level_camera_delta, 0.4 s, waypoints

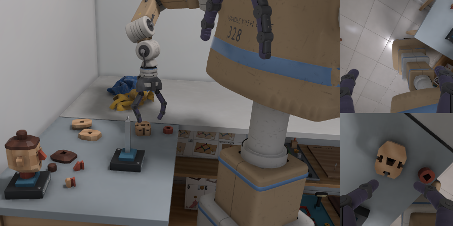R -53 450 1069, 5 100 -9, 89 0 45, 59, tips 0 -39 146, 0 38 147. L 100 81 515, 0 100 0, -46 0 89, 126, tips 0 75 146, 0 -74 147. Base. Camera 1299, 2 37 93, 100 -4 0

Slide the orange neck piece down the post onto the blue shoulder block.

R552507522481422481491t500505501i500495500 L500500500500500500500 B500500500
